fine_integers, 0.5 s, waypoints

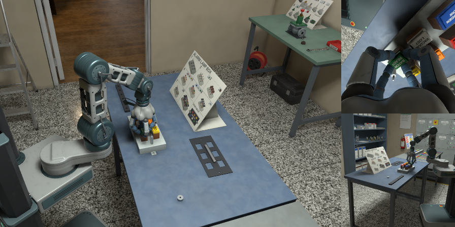R 455 -94 93, 0 1 -100, 87 -50 -1, 28, tips 0 -23 157, 29 0 158, 0 24 157, -30 0 158. Base. Camera -320 -921 1045, 61 52 -60, 67 -75 3
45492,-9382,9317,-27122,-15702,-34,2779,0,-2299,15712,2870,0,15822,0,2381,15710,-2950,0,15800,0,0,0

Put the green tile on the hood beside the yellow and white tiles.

45537,-9392,8788,-27121,-15709,-47,1308,0,-1884,15561,1855,0,15478,0,1783,15462,-2005,0,15452,-2,0,-2
